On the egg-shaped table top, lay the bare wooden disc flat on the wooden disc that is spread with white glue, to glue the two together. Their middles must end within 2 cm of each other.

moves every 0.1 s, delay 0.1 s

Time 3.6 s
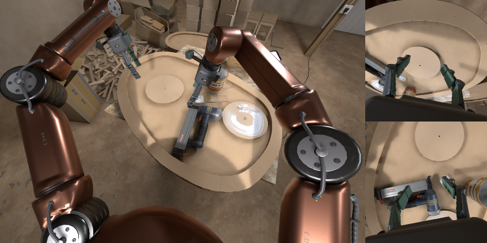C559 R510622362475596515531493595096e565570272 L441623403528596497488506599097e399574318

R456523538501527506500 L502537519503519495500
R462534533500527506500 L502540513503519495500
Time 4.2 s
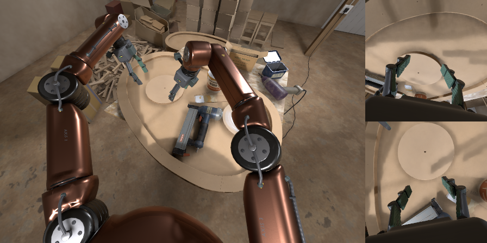C559 R494637375475594525567498574096e544584279 L442640409534594492517502598097e408584326

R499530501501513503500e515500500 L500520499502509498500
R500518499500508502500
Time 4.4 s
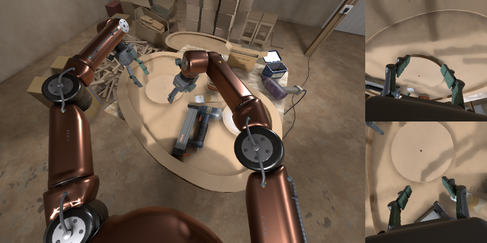C559 R493643376476593528574499568096e547585279 L442644409536593491523501597097e408587326

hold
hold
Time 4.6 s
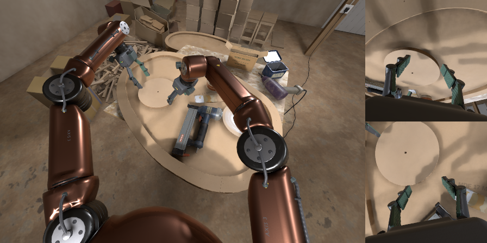C559 R493646376476593529577500564096e548585279 L441646409536593490526500596097e409587326

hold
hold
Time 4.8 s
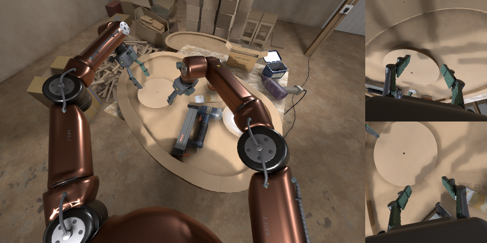C559 R493646376476593529577500564096e549584279 L441646409536593490527500596097e408587327

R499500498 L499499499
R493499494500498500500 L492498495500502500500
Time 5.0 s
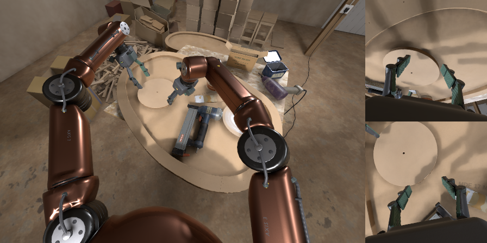C559 R493646376476593529577500564096e549584279 L441646409536593490527500596097e408587326

R486498489500495500500 L483497491500505500500
R479497485500493500500 L476497487500507499500
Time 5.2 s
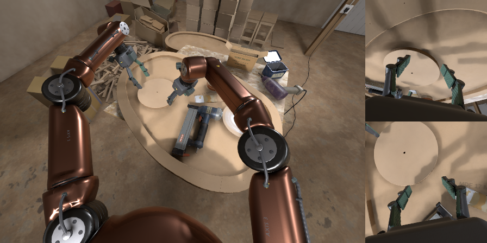C559 R492646375476593528577500564096e549584279 L440646409536593490527500596097e408587326

R477497483500492500500 L473498485500507499500
R483498486 L480498488500506500500
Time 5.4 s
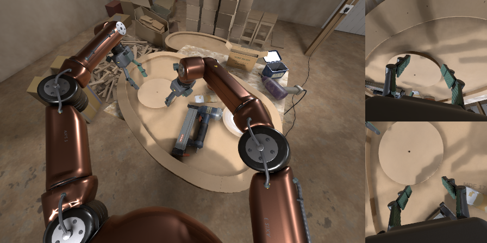C559 R489646373475593527574500567096e549583279 L437646407536593489531500595097e406587325

hold
R496499496
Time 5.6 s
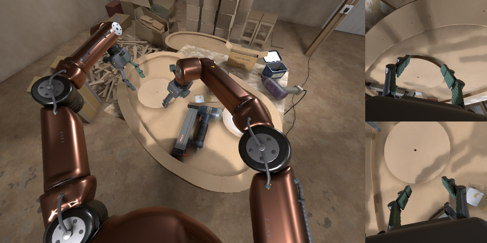C559 R486646371474593527572500570096e549582278 L433646405535593488534500594097e402587324

L499499498
hold
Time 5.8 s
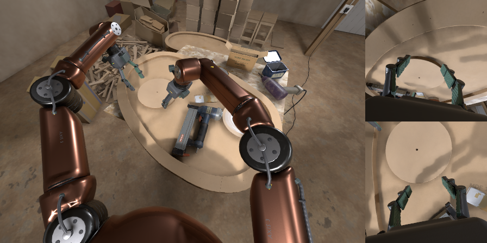C559 R486646370474593527571500570096e549582278 L433646405535593487535500594097e401587324

R500499499
hold
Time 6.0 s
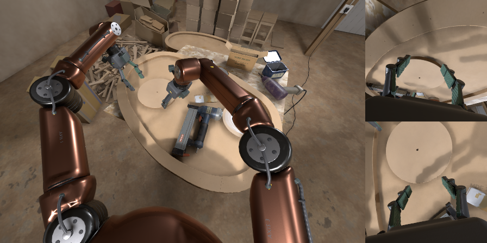C559 R485646370474593526571500570096e549582278 L433646404535593487535500594097e401587324

hold
R501499499
L501498499
R501498499
hold
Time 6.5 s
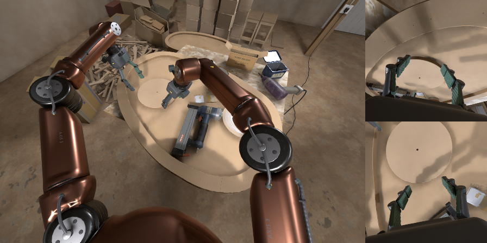C559 R485646370474593526571500570096e549582278 L432646404535593487535500594097e401587324

hold
hold
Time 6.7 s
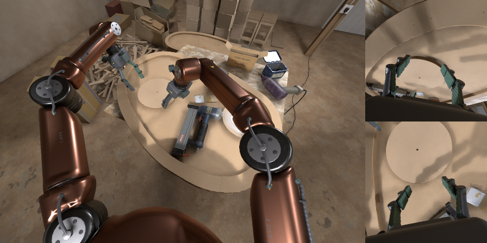C559 R486645370474593526571500570096e549582278 L433645404535593487535500594097e401587324

hold
R500501499 L500500499
R499503500 L501502498
R498505500 L502505498
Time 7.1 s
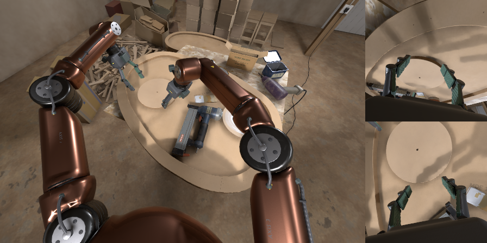C559 R486645370474593526571500570096e549582278 L433645404535593487535500594097e401586324

R498507501 L502507498
R499507500 L502507499
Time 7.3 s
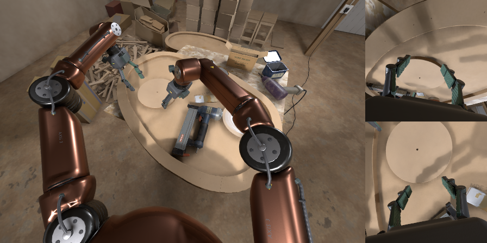C559 R485646370474593526571500570096e549582278 L433646404535593487535500594097e401587323

R500507500 L501507499
R500507499 L501506499
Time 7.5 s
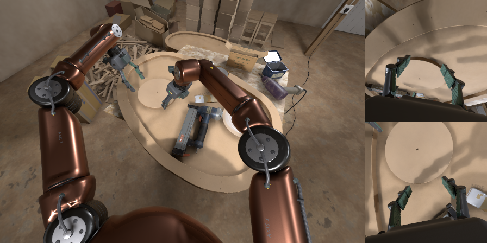C559 R485647370474593526571500570096e548583278 L433647404535593487535500594097e400587323

R500507499 L500507499
R500508499 L500507499
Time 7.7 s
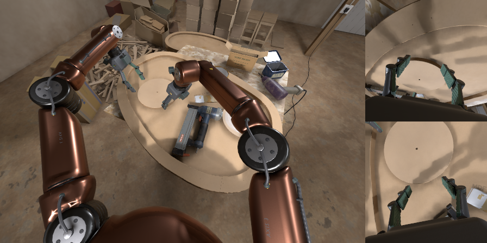C559 R485648370474593526571500570096e548583279 L433648404535593487535500594097e400588323

R500508499 L500508499
R500508499 L500507500
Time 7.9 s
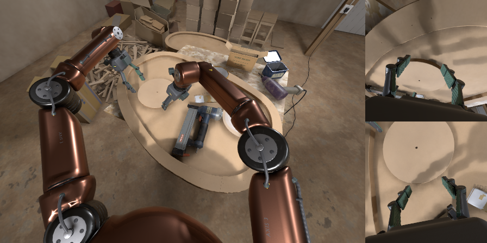C559 R485650370474593526571500570096e549584279 L433650404535593487535500594097e400588323

R500507499 L500507500
R501507500 L500507500
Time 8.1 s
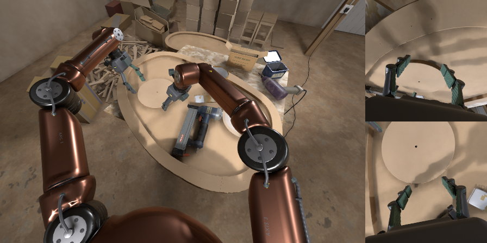C559 R485651370474593526571500570096e549585279 L433651404535593487535500594097e400589323

R501507500 L500507499
R501507499 L500507499
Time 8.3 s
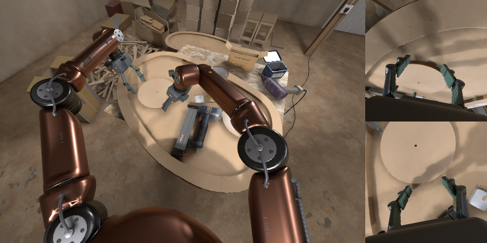C559 R485652370474593526571500570096e549585279 L433652404535593487535500594097e400589323

R500507499 L500507499
R500507499 L500507499
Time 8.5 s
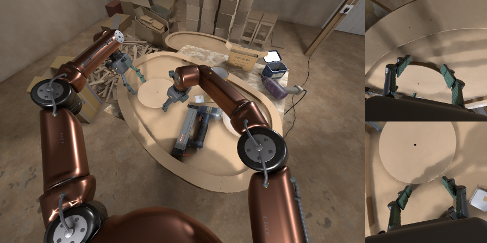C559 R485653370474593526571500570096e549586279 L433653404535593487535500594097e399590323

R500499499 L500499499
hold
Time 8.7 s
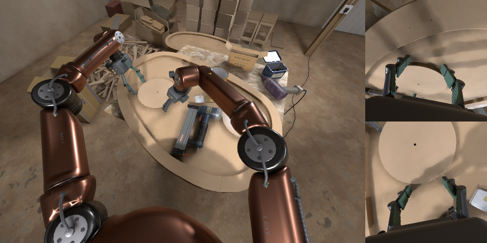C559 R485654371474593527571500570096e549586280 L433654404535593487535500594098e399590324

hold
hold
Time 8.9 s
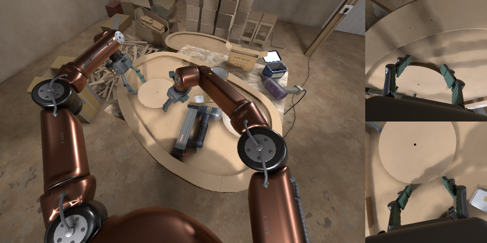C559 R485654371474593527571500570096e549586279 L433654404535593487535500594097e399590324

hold
hold
R499498501 L503498499
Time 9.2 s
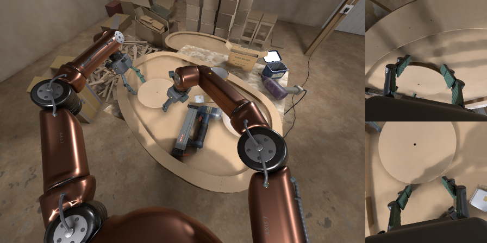C559 R485653370474593526571500570096e549586279 L433654404535593487535500594097e399590323

R496497503 L505496498
R492496506 L510496495
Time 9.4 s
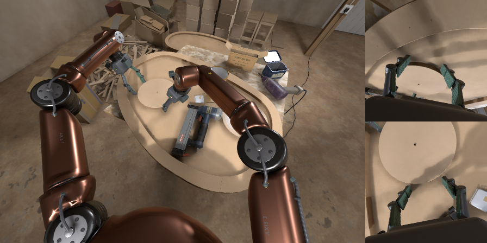C559 R485653370474593526571500570096e549586279 L433654404535593487535500594097e399590323

R489497508 L512497493
R487498509 L514498491
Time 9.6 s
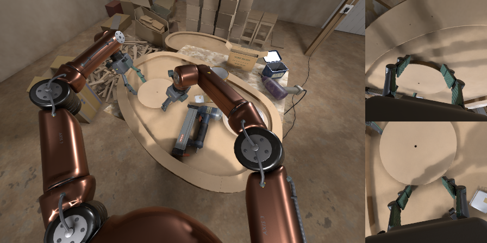C559 R484653371474593526571500570096e547587279 L434653403535593487535500594098e399589323

R486498509 L517498489
R486498508 L518498489
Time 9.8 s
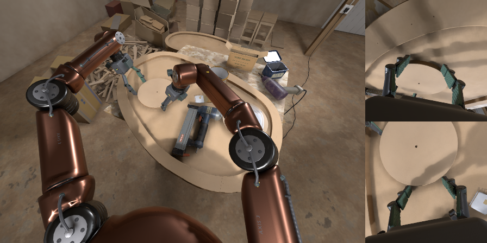C559 R483653372475594525571500571097e545588280 L434653403534594489533499594099e397589322

R486498507 L519498489499502497496
hold
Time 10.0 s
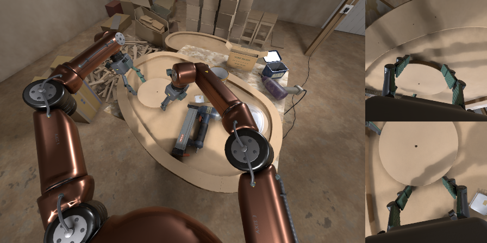C559 R483653372476594524570500571098e542589280 L434653403533594490532499595100e396588322

L519499490498504496500
L520499491
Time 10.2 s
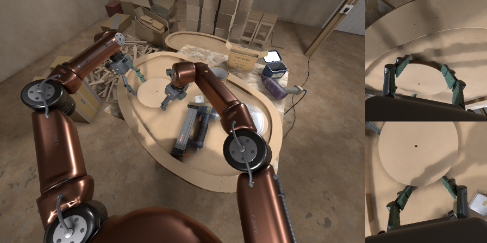C559 R483653372476594524570500572098e542590280 L434653403532594490531499595100e395588321

hold
hold
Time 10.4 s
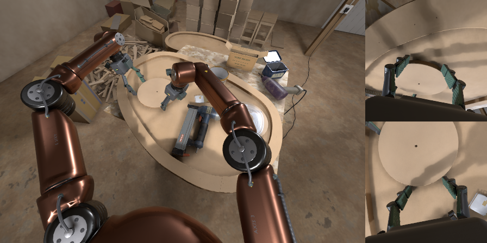C559 R483653372476594524570500572098e541590280 L434653403532594490531499595100e395588321

hold
R487492506 L520494491
R487485506 L520487491
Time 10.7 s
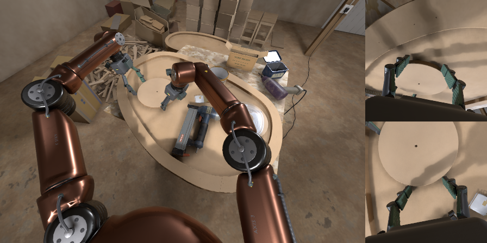C559 R483653372476594524570500571098e541590280 L434653403532594490531499595100e395588321

R487474506 L520476491
R487462505 L520465490
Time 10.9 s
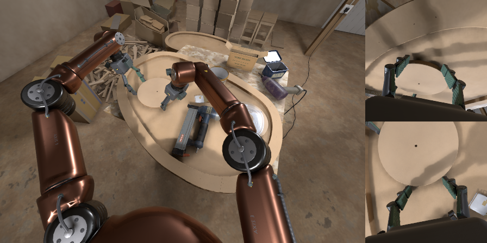C559 R483653372476594523570500571098e541590280 L434652403532594490532499595100e395588321

R489450504 L522454488e510484501
R494444502 L527447486e511480500
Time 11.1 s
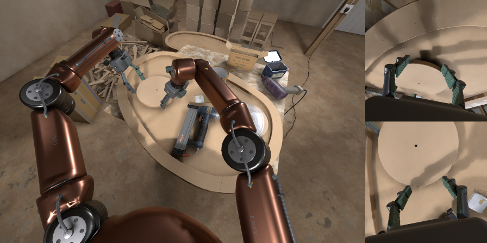C559 R483649372476594523570500571098e540588279 L434648403533594490532499595100e396587321

R508444495504501504500 L540448478497503496500
R525451487504500504500 L556455469498502496500
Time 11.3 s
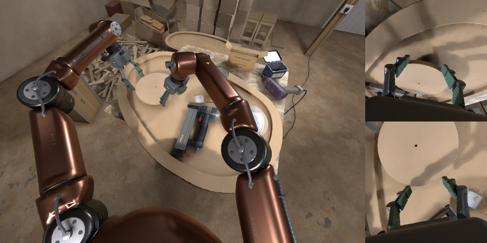C559 R484641372476594523570500571098e539585279 L434641402532594490531499595100e397584320

R540466479 L570469460
R549479474503499504500 L579482455498502496500e492486491
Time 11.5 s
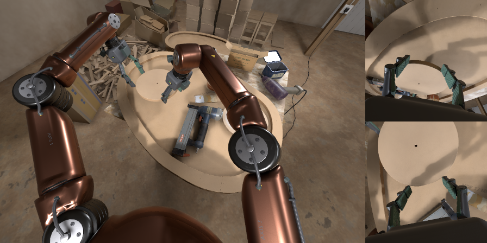C559 R488634370476594523569500572099e545580277 L439634400533594490531499595100e397581320

R552488471 L583491452497502496500
R554493470502499504500 L585495451497501496500
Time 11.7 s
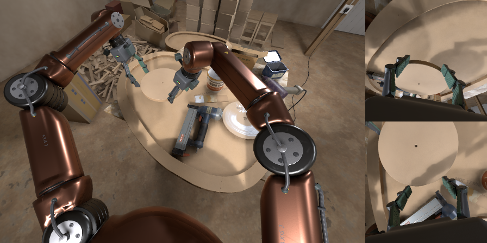C559 R497631366476594524569499573099e556573275 L447630396532594491529499596100e395579318

R555494470502499504500e568482469 L586497451
R556495470502498504500 L586497451498501496500
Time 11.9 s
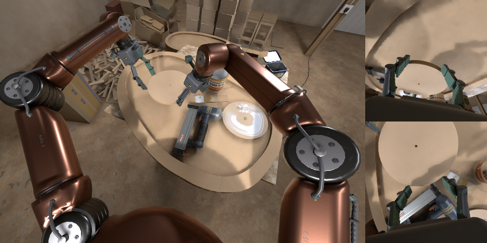C559 R507630361475594523568499573099e568570271 L457630390533594491528499596099e394577317

R556495472502498503500 L586497452498501496500e515494505
R556495473502498503500 L586497453498501495500e520492507
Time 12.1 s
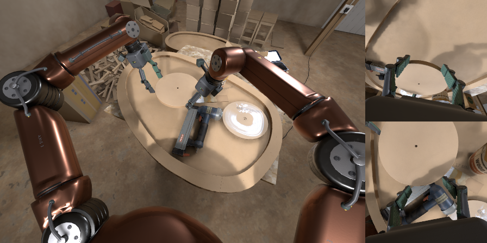C559 R518630356475594523567500574099e579567266 L467630385532594492527499596099e394576317

R556495474502498503500 L587496455498501495500e527490509
R557495476503498503500 L587497457498500495500e531490510
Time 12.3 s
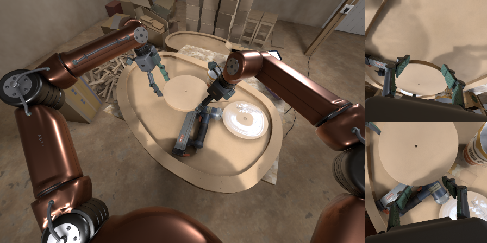C559 R528630352475594523566500575099e588566260 L477629379533594492526499597099e396575317

R557495478503497503500 L588497458498500496500
R558495479 L588497460498500496500
